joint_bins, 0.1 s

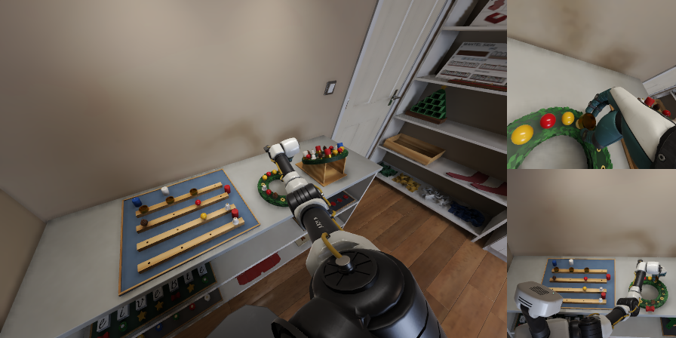R joints 44 41 43 15 -58 23, 518 -683 889, -1 -1 -100, 67 -74 0, 30, tips 16 22 124, 24 66 125, 6 67 125, -10 43 56, -22 42 51. Torso joints 359. Base. Camera 71 -64 1473, 58 -52 -63, -66 -75 2

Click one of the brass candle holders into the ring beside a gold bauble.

130 127 124 127 131 127 38 128 128 128 128 128 128 128 128 128 128 128 128 128 128 128 128 128 128 128
